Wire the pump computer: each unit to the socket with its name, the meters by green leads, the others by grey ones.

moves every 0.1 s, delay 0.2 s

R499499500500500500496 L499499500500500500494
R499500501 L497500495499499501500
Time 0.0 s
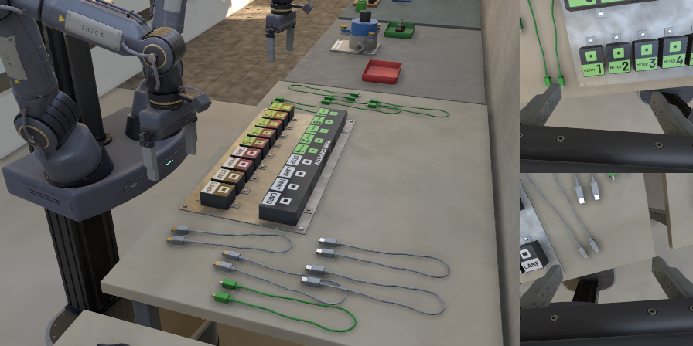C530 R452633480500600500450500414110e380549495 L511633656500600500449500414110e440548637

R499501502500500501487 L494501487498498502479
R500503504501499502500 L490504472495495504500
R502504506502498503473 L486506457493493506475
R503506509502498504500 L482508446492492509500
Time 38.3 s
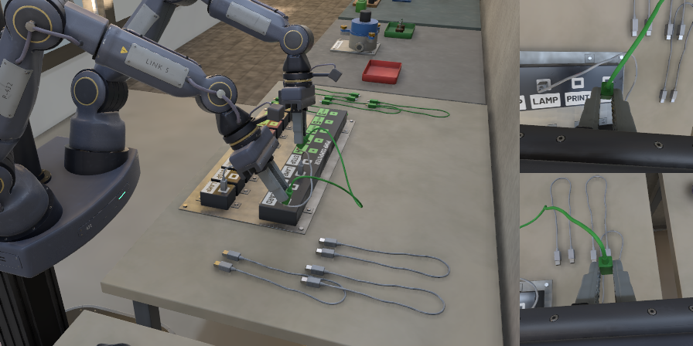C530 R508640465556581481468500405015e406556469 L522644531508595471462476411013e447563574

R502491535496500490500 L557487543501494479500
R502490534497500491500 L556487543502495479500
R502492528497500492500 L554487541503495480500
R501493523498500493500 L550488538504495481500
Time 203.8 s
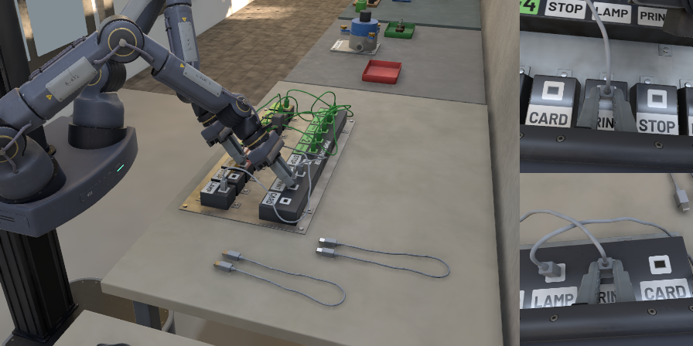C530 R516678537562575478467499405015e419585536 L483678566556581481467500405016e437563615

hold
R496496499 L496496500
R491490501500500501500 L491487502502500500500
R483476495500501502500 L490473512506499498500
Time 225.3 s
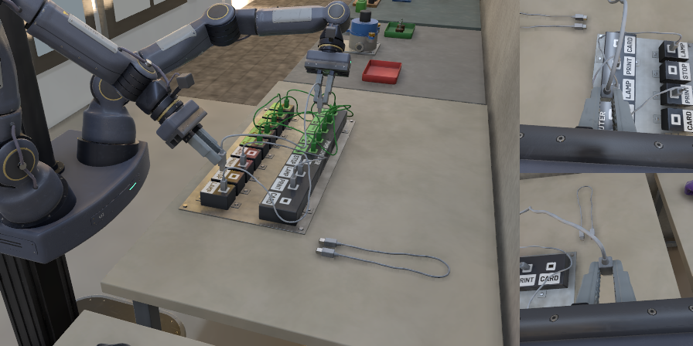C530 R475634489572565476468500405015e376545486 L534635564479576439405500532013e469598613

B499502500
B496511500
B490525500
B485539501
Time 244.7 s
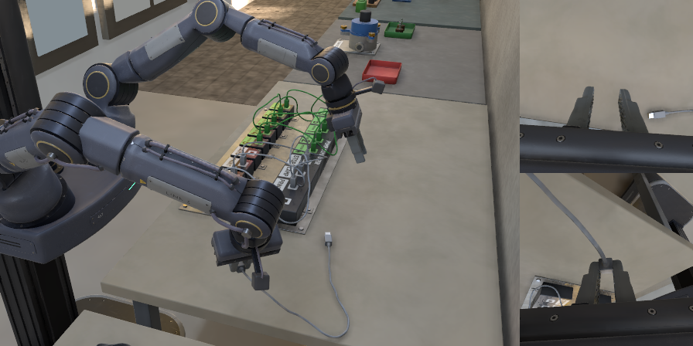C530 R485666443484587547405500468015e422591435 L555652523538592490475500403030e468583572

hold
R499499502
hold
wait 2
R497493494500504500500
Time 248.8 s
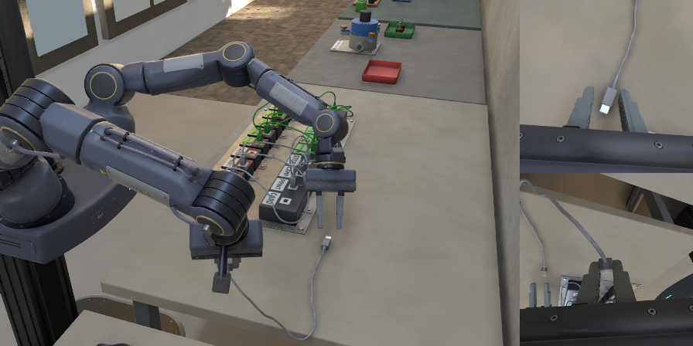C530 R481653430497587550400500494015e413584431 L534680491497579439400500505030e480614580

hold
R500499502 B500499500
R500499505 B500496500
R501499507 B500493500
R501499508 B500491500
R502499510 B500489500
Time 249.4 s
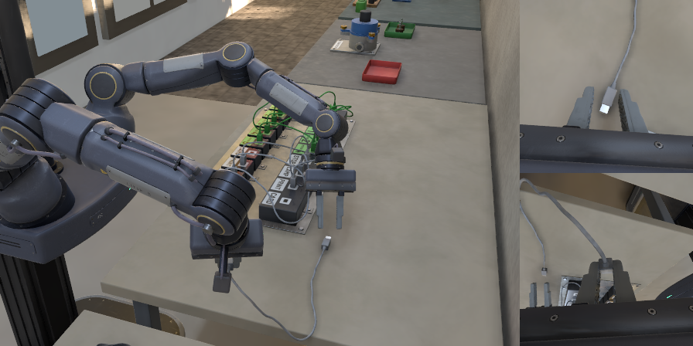C530 R482653430497587550400500494015e413584431 L534680491497579439400500505030e480614579

R503499513 B501488500
R504499515 B501486500
R504499515 B500485500
R504499515 B500484501
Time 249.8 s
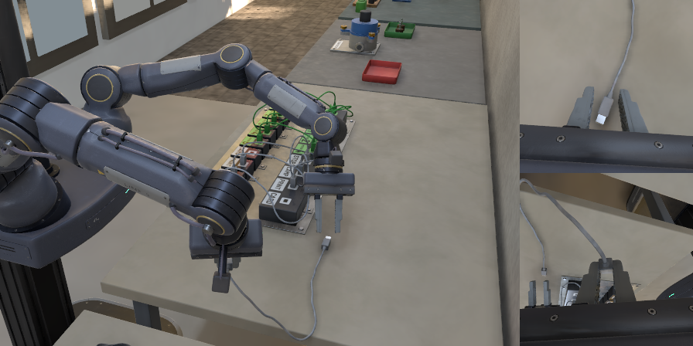C530 R481653430497587550400500494015e412583428 L533680487497579439400500505030e479614575

R503499516 B500484501
R504499516 B501484500
R504499514 B501485500
R503499512 B500487500
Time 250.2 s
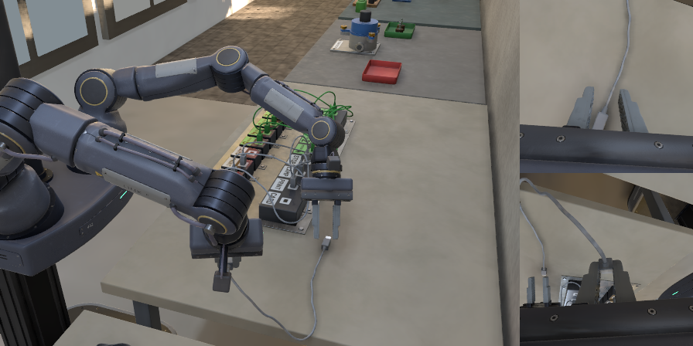C530 R482653430497587550400500493015e411581424 L531680481497579439400500505030e477614569

R502500512 B500489500
R501499510 B500490500
R501499507500501500500 B500493500
R501499505 B500495500
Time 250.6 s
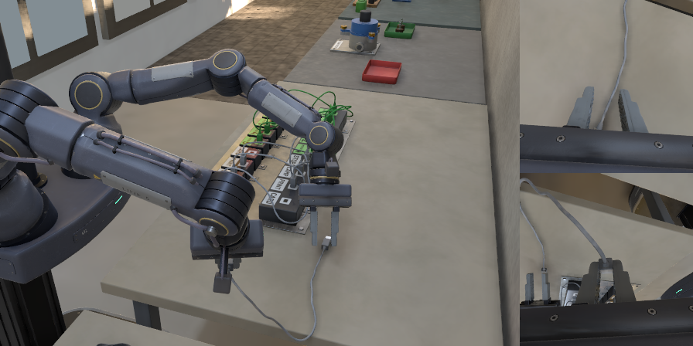C530 R481653430497587550400500493015e410580420 L529680475497579439400500505030e475614564

hold
hold
R499500500
hold
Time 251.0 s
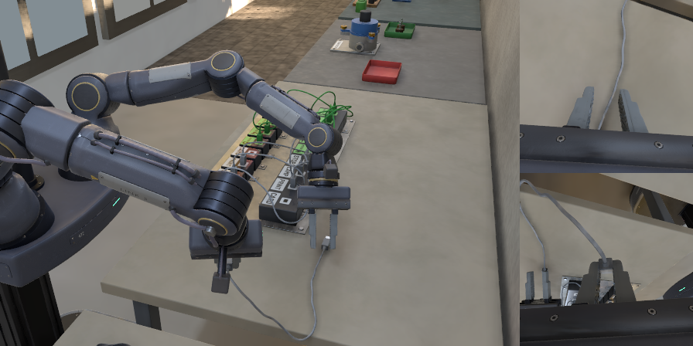C530 R481653430497587550400500494015e410580419 L528680473497579439400500505030e475614561

hold
R499499499
R497499494
R494499487
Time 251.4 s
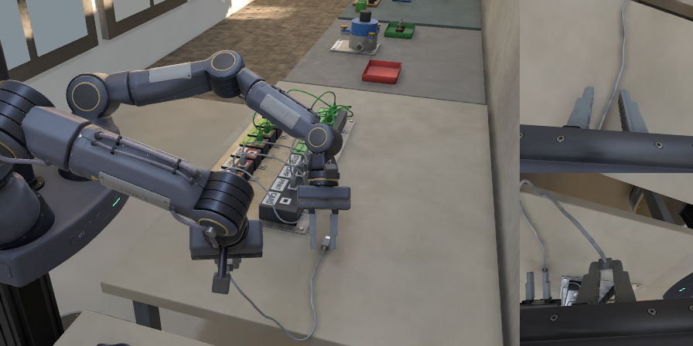C530 R481653430497587550400500494015e410580419 L529680473497579439400500505030e475614562

R490499477
R488499470
R489499473
R492500480
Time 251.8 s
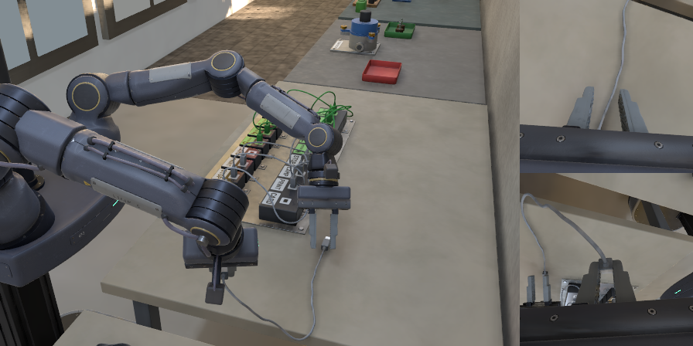C530 R479653423497587550400500494015e409581417 L529680473497579439400500505030e475614562

R495500491
hold
hold
hold
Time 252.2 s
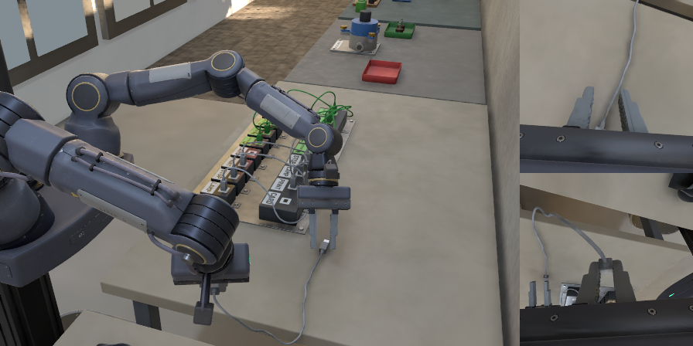C530 R476654416497587550400500494015e407582414 L529680473497579439400500505030e475614562

hold
hold
hold
hold
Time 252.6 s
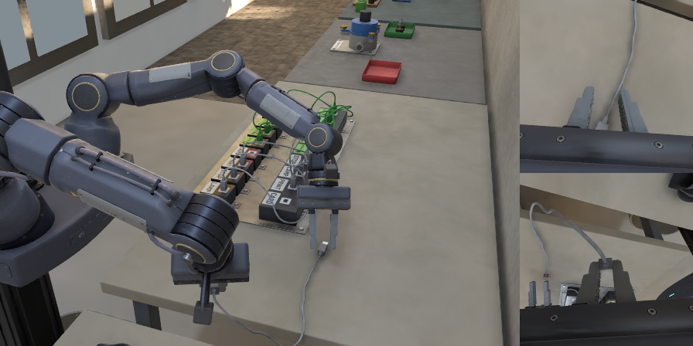C530 R476653416497587550400500494015e407582414 L529680473497579439400500505030e475614562

L499500503504502499500
L500500506509504497500
L501501511517508495500
L502501515524511494500
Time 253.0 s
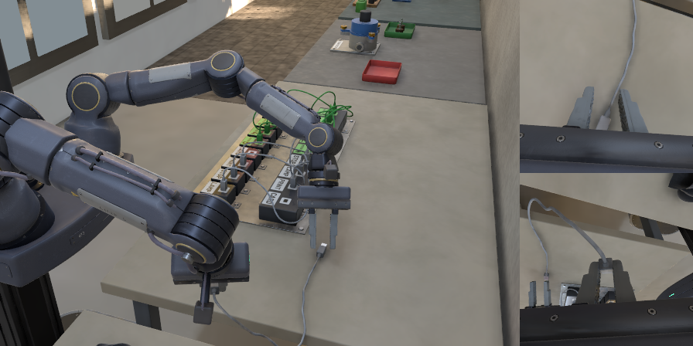C530 R477653416497587550400500494015e407582414 L528680474497580440400500506030e475614561

R499499500 L503501518529512493500
L503501520531511493500
L503501520530510493500
L503499518528508494500
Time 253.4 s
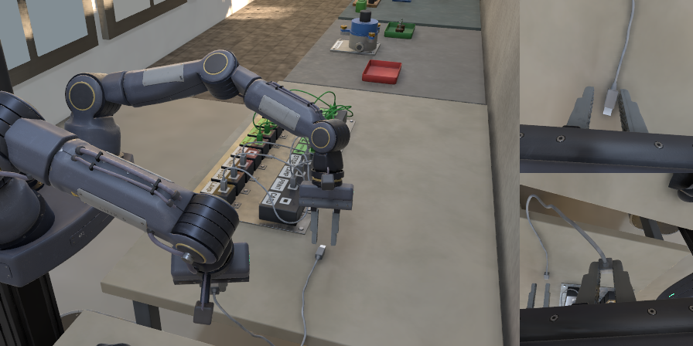C530 R477653416497587550400500494015e407582414 L530681480498596474403504523030e473610548

L502498514522506496500
L501498510515503497500
hold
hold
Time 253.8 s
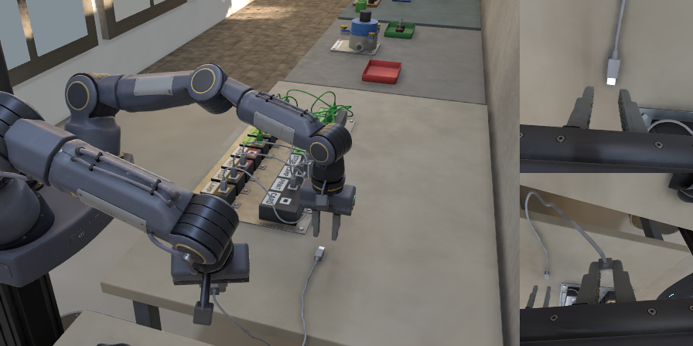C530 R477653415497587550400500494015e407582414 L531681486503600505406501533030e468612531

hold
hold
hold
hold
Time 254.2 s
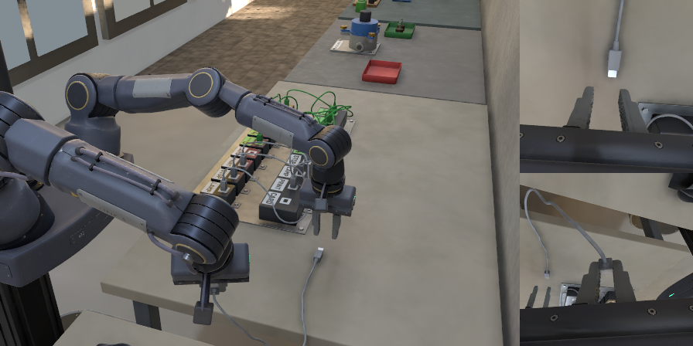C530 R477653415497587550400500494015e407582414 L532681487504599511406500534030e467613529

L498500502
hold
hold
hold
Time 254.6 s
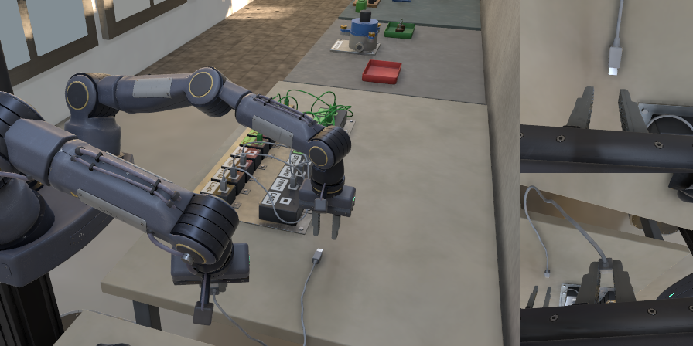C530 R476653415497587550400500494015e407582414 L531681487504599511406500534030e467613529

hold
hold
hold
hold
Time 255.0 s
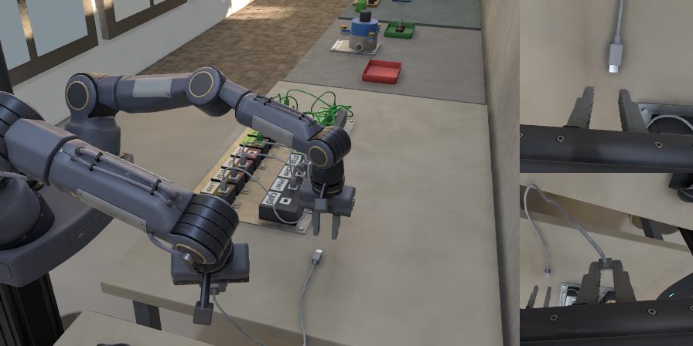C530 R476653415497587550400500494015e407582414 L531681487504599511406500534030e468613529

hold
hold
hold
hold
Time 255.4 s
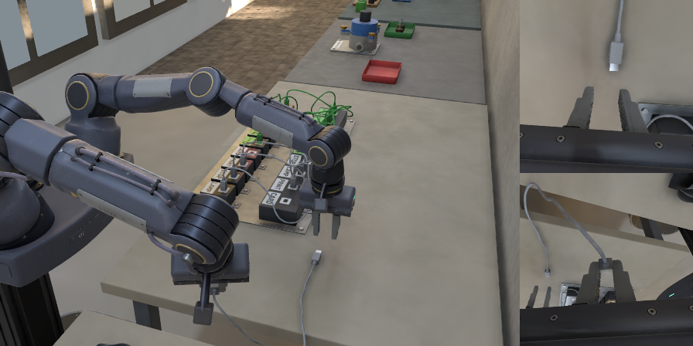C530 R477653415497587550400500494015e407582414 L531681487504599511406500534030e468613529

R500499503 B500498500
R501499506 B500496500
R502499509 B500492500
R502499511 B500489500
R503499512 B500487500
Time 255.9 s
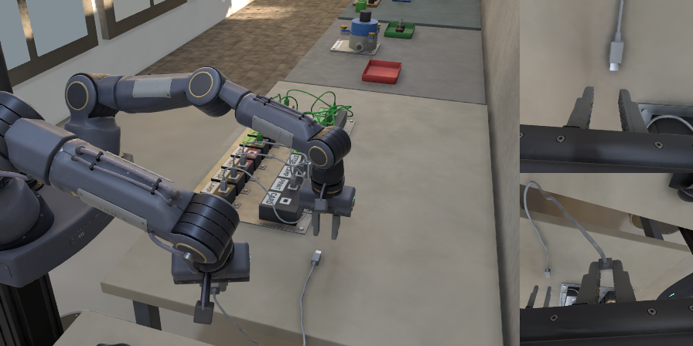C530 R477653416497587550400500494015e407582414 L531681487504599511406500534030e467613528

R503499513 B500486500
R504499515 B500486500
R504499514 B500486500
R503499513 B500487500
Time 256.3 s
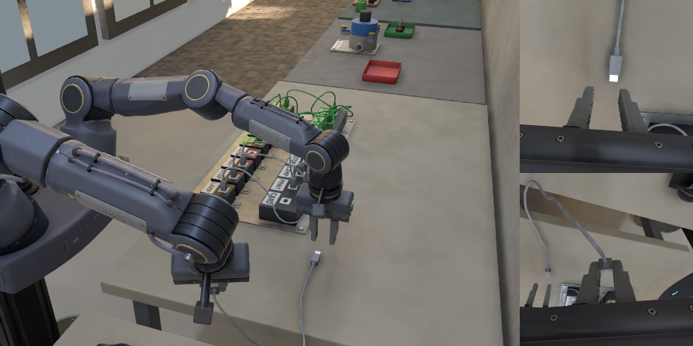C530 R477653416497587550400500494015e406581411 L530681482504599511406500534030e466613523

R502499510 B500490501
R502499508 B500493500
B500496500
hold
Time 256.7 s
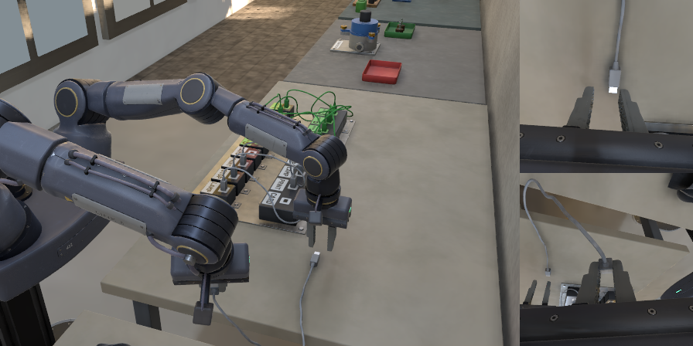C530 R476653415497587550400500494015e405580407 L528681477504599511406500534030e464613519

R499499501
hold
hold
hold
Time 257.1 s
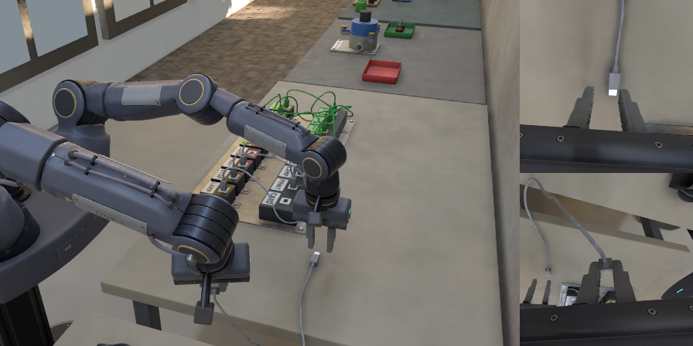C530 R477653416497587550400500494015e405580407 L528681476504599511406500534030e464613518

L497499500
L496499500
L494499499
L492499498500499500500
L493499498
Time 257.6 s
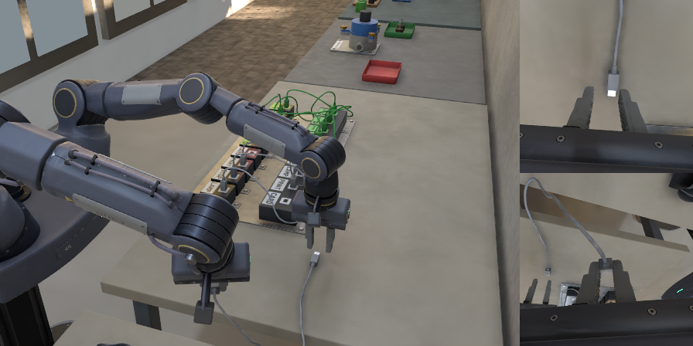C530 R477653416497587550400500494015e405580407 L527681476504599511406500534030e464612518

L495499498
hold
hold
hold
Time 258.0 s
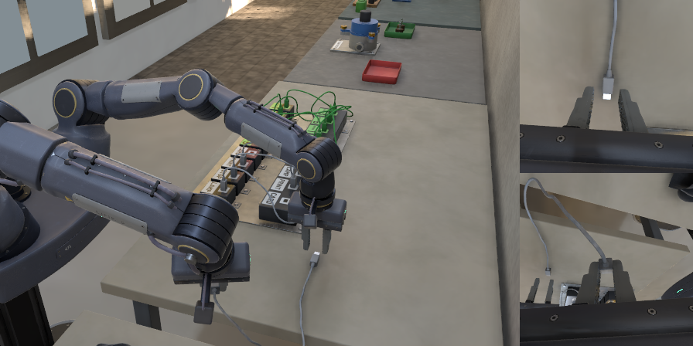C530 R477653416497587550400500494015e405580407 L525681474504599512406500533030e463610518

L498506503504500498500
L498513504508499497500
L498518504509499497500
L499517504508499497500
L499515504
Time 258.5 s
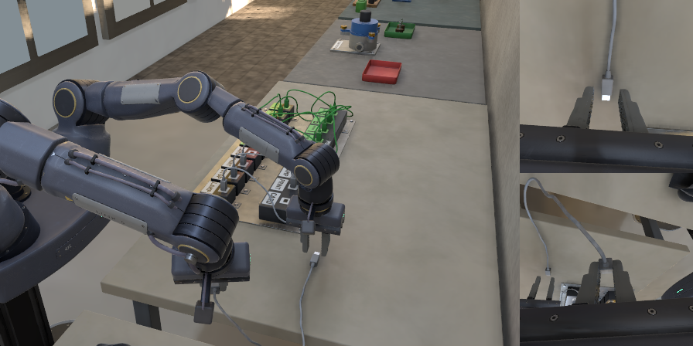C530 R477653416497587550400500494015e405580407 L525684475506598517405500532030e463612516

L499510502
L499504502
L498502501500500500470
hold
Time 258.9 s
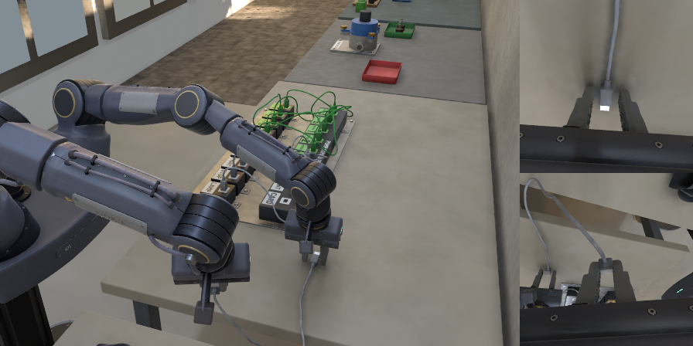C530 R477653416497587550400500494015e405580407 L525690476508597524405500531030e462617512

hold
L499499501
hold
hold
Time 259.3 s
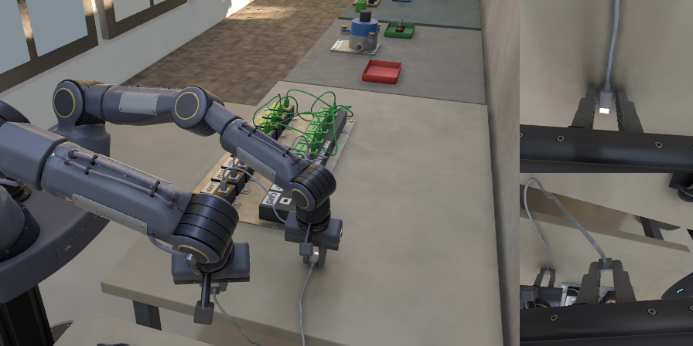C530 R477653416497587550400500494015e405580407 L525691476508597524405500531016e462617512

L498498501
L496494502
L492488504
L482486508
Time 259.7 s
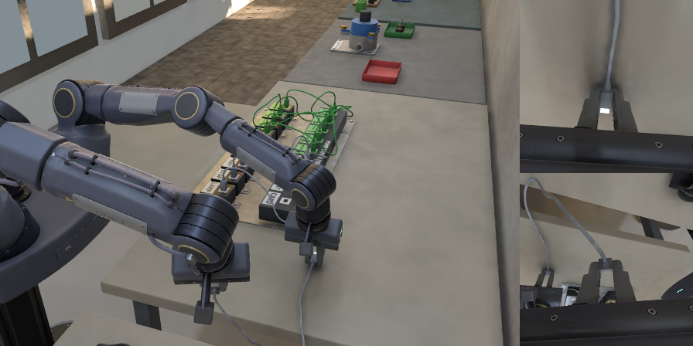C530 R477653416497587550400500494015e405580407 L524691476508597524405500531015e462617512

L472488511
L469498512
L475508510
L483513507
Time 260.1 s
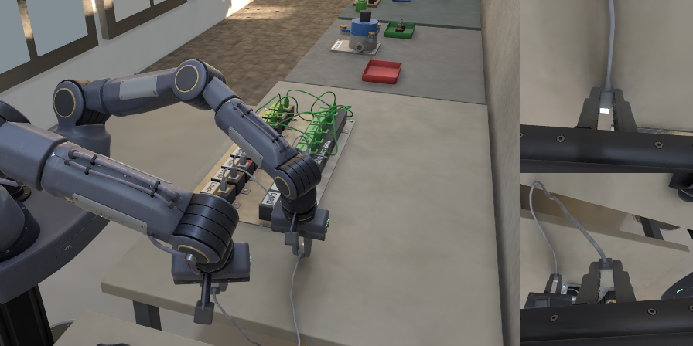C530 R477653416497587550400500494015e405580407 L518686478509597524405501532015e462605519

L491510504500500500512
L496505502500500500500
hold
hold
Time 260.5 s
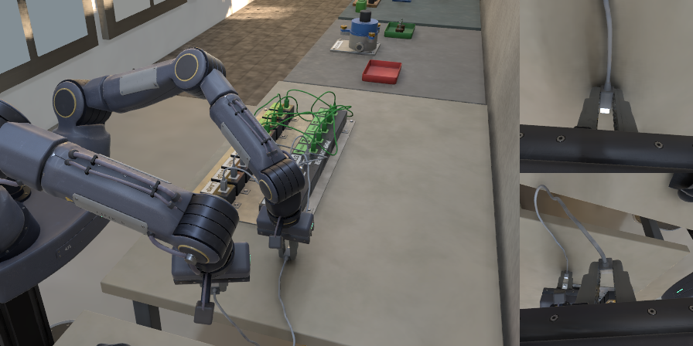C530 R477653416497587550400500494015e405580407 L510691481509597524405500531015e462600523

L499499500502500500500
L499499500511500497500
L499498500521500493500
L499497501530500489500
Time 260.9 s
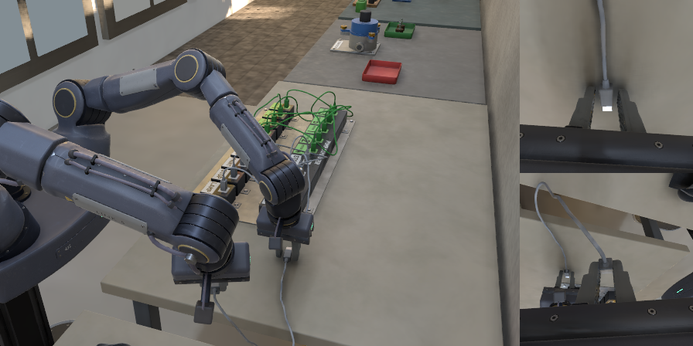C530 R477653416497587550400500494015e405580407 L510691481508596527405500531027e462600522

L500495502535500487500
L499496502534500488500
L499497502528500490500
L499498502517500494500
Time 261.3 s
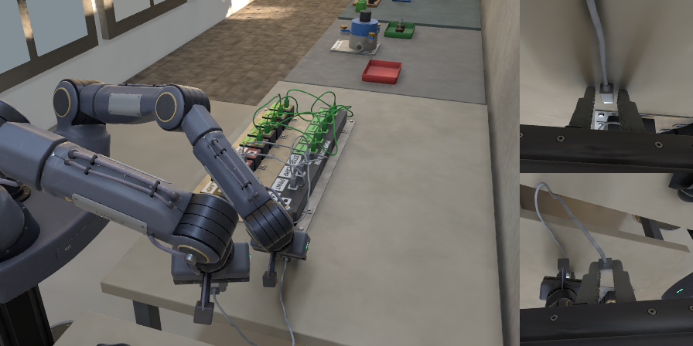C530 R477653416497587550400500494015e405580407 L511690481521574564405500531027e455612502

hold
L499498503
hold
hold
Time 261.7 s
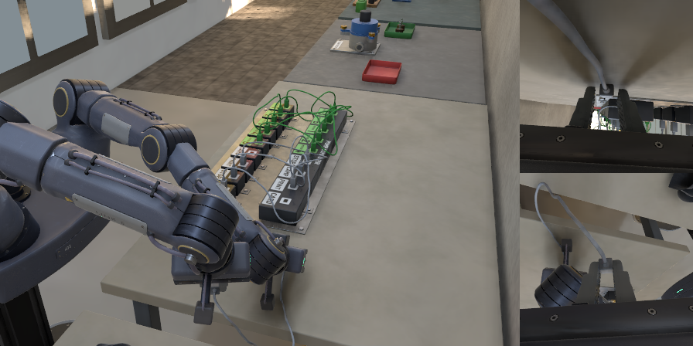C530 R477653416497587550400500494015e405580407 L511689481525557578405500531027e448628492

L499501501500496500500
L498501502500492500473
L496501503499493500500
hold
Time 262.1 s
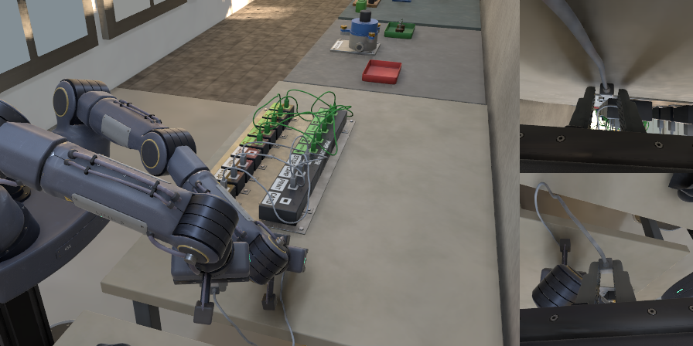C530 R477653416497587550400500494015e405580407 L511689481524557578404500529027e448631491

L498498503
hold
hold
hold
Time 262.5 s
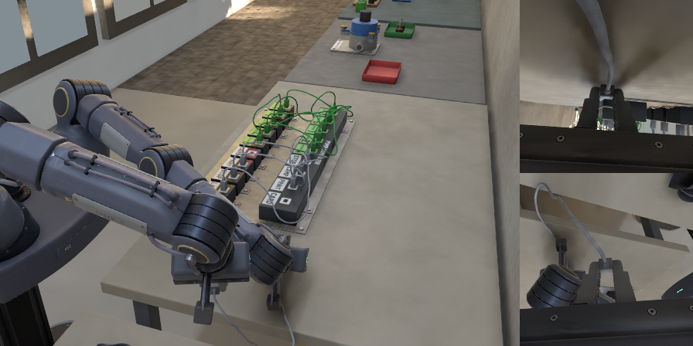C530 R477653416497587550400500494015e405580407 L510689481519558579403500523015e446640490

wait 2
R501498504498499499500 L499492504500501501500
R502498505496497498500 L498485507499502502500
R503497508494496498500 L498477510497503503500
R504496510492495497500 L497473513493503504500e516440523
R505495511490493496500 L496468516491503505500
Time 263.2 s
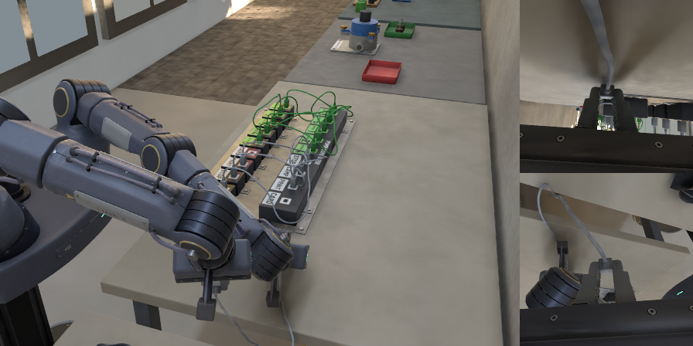C530 R477653416497588548400501492015e406579408 L510687482520558579403499525015e448630492

R507494513488492495500 L496463519487502503500
R509493516484489493500 L496457523480498500500
R512491519482487491500 L496453525473494497500
R514489523480484489500 L496451529468489494500
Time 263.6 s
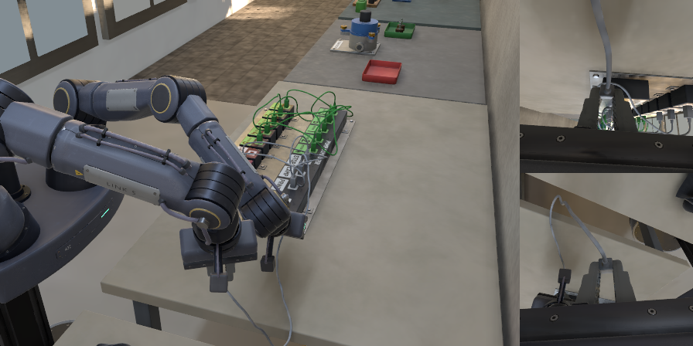C530 R480652420498594535402505483015e406575413 L509674488520569570404498529015e453603504

R514490523480484489500 L495457531467485493500
R514490522481484489500 L495468536469481493500
R515490521482483489500 L495476541470477493500
R516488522483482488500 L494481547471474494500
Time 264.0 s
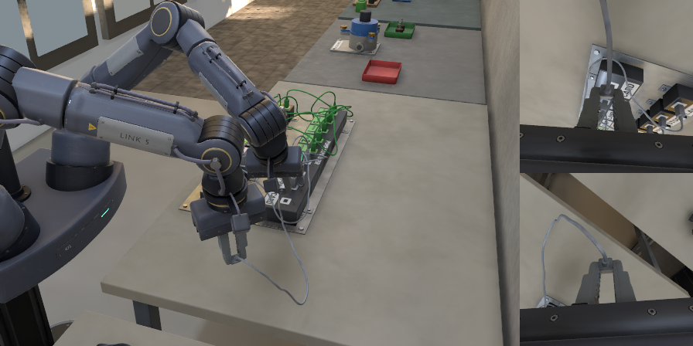C530 R485648429508599510409511460015e405568423 L508656499519590538402515513015e450574533

R516488524483481488500 L495483550471471493500
R516487525483480487500 L496484549473470492500
R517486526484480487500 L496483547474469492500
R518486527484479486500 L497483548475468491500
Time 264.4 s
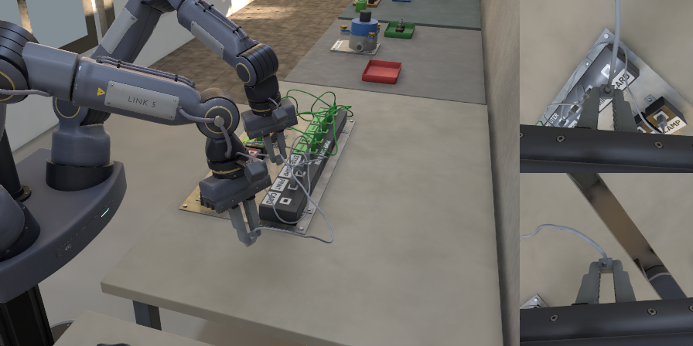C530 R492644438524596489424512436015e404563433 L506647517522597505408522469015e437561561

R518486528484478487500 L498483549476468490500
R516487527486479488500 L498483549478467490500
R513489523489483490500 L498483544481469490500
R509492515493488493500 L499488533486477492500
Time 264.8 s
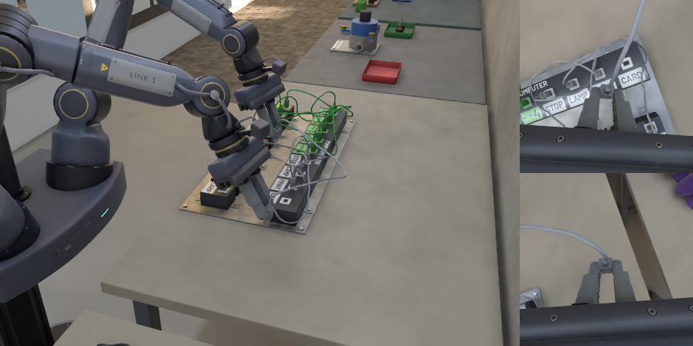C530 R499639449547586479449506414015e402559441 L504641537537591484435514425015e418554576

R505495509496492495500 L499492522491485494500
R502497504 L499496511496493497500
hold
R499499500500500500500 L499498500500500500500
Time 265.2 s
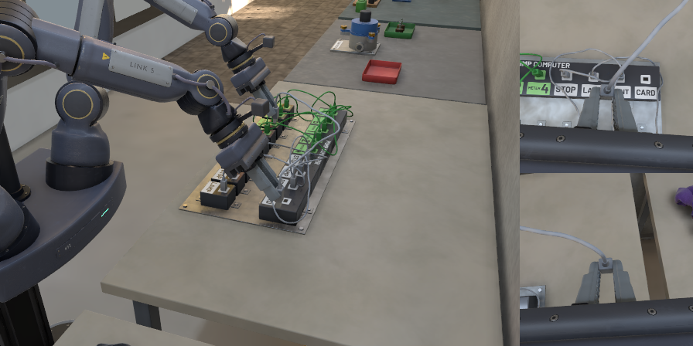C530 R504635457560577479467500406015e401558445 L504636552554582481465501406015e405550578

hold
L499499499
hold
hold
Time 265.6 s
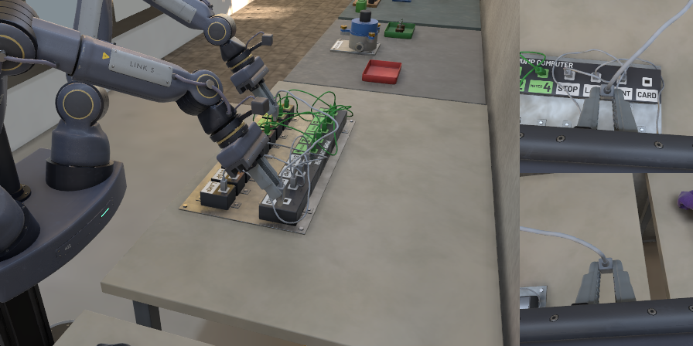C530 R504635457561577480468500405015e401558445 L504636553555581481467500405015e404550578

R498499498 L499499498
R498499497 L499498497
hold
hold
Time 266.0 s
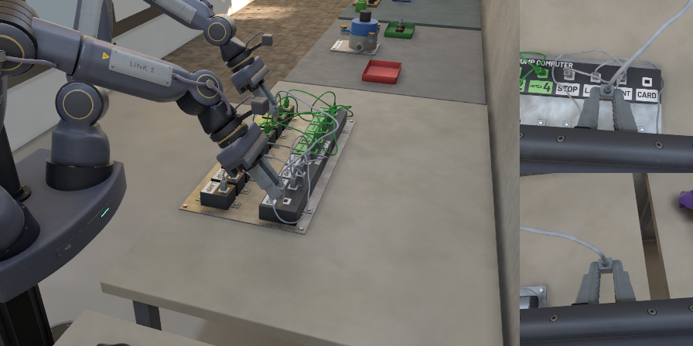C530 R504635457561577480468500405015e401558445 L504636553555581481467500406015e405550578

hold
hold
B497507500
B491519500
B484533500
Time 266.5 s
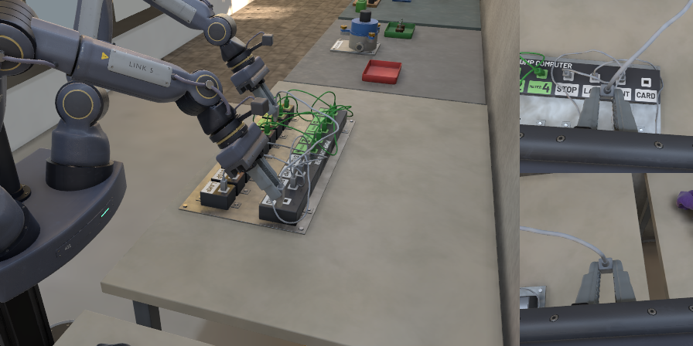C530 R504635457561577480468500405015e401558445 L504636552555581481467500406015e405550578

B479544501
B475552501
B474554501
B474554500
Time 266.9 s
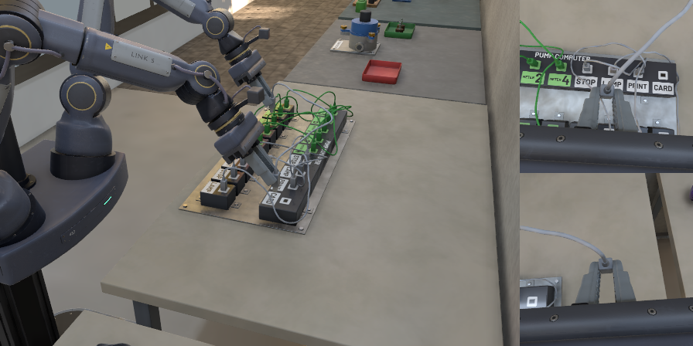C530 R502635473561577480468500405015e399558458 L502635568555581481467500405015e403550592

B476550500
B480541501
L499499497 B485530501
B492517500
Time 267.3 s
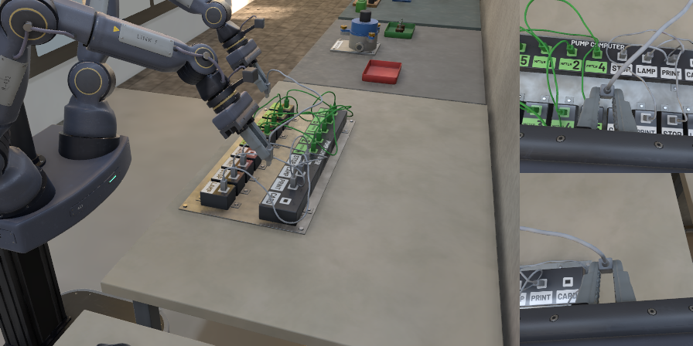C530 R499635498561577480468500405015e396558483 L499636593555581481467500405015e400550616

hold
hold
hold
hold
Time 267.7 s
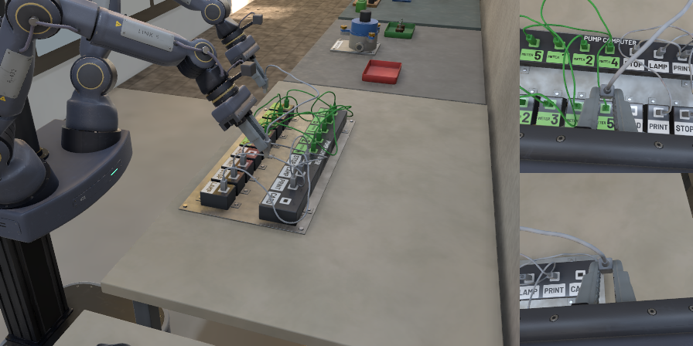C530 R499635504561577480468500405015e395558492 L498636599555581481467500405015e399550625

hold
R499499499 L499499500
hold
R501504502 L497504495
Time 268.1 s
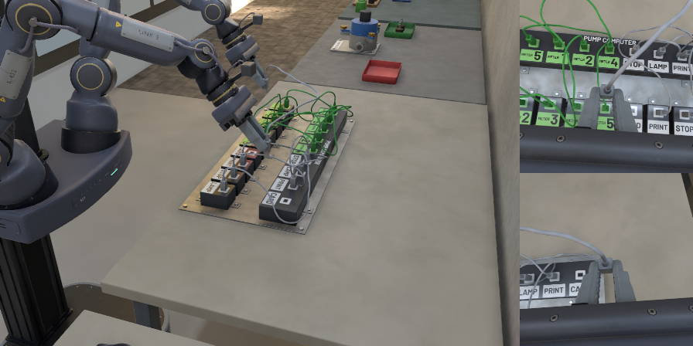C530 R499635504561577480468500405015e395558492 L498636599555581481467500405015e399550625

R504511508 L493511490
R511524517 L488524482
R518536526500500499500 L483536474
R519541527 L483541473
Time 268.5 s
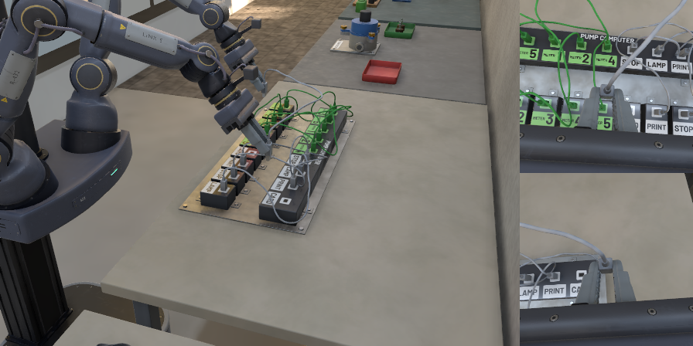C530 R500638506561577480468500405015e397559493 L497639597555581481468500405015e399550625

R514535521 L487535479
R509529515500501499500 L489530484499500500500
R507528513 L490528486
R506530510 L491531489
